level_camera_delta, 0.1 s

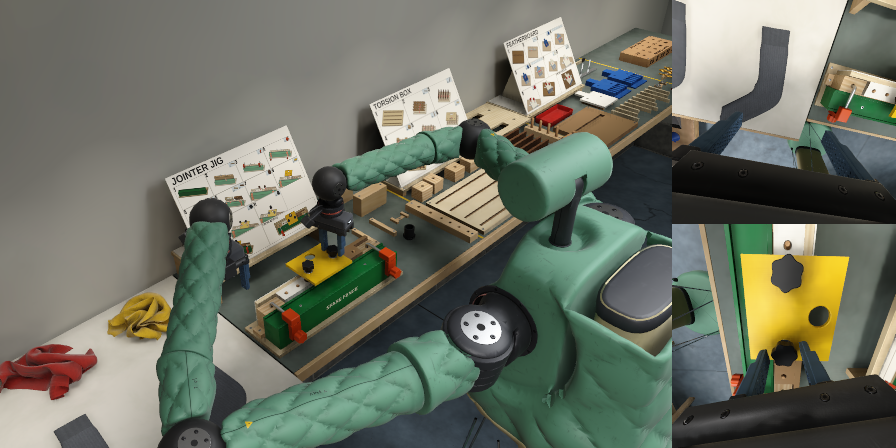R -40 1115 1467, 1 100 0, -85 1 52, 42. L -278 991 1137, 0 100 0, 72 0 70, 110. Base. Camera 1264, -2 58 82, 100 3 0

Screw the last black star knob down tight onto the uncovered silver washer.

R500501501500445500500 L500501500500500500500 B500500500
